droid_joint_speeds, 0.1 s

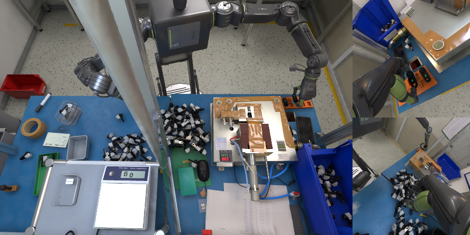R joints 68 63 -36 101 115 -100 -40, 396 -279 235, -2 0 -100, 9 100 0, 6, tips 15 32 125, 15 62 126, 7 43 74, -10 40 66, -21 39 59. L joints 90 79 -97 77 102 -54 -21, 484 524 58, -11 2 -99, -96 25 12, 32, tips 15 -15 109, 16 -78 108, 6 -45 62, -10 -43 56, -22 -42 51. Torso joints 445. Base. Camera 863 -198 1014, -41 7 -91, 23 97 -3

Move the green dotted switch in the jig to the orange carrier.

[0.00, 0.00, 0.00, 0.00, 0.00, 0.00, 0.00, 0.93, 0.000, 0.000, 0.000, 0.000, 0.000, 0.000, 0.000, 0.000, 0.000, 0.000, 0.000, 0.000, 0.000, 0.000, 0.000, -0.09, -0.01, 0.00, -0.06, 0.10, 0.09, -0.08, 0.83, 0.000, 0.000, 0.000, 0.000, 0.000, 0.000, 0.000, 0.000, 0.000, 0.000, 0.000, 0.000, 0.000, 0.000, 0.000, 0.000, 0.000, 0.000, 0.00]
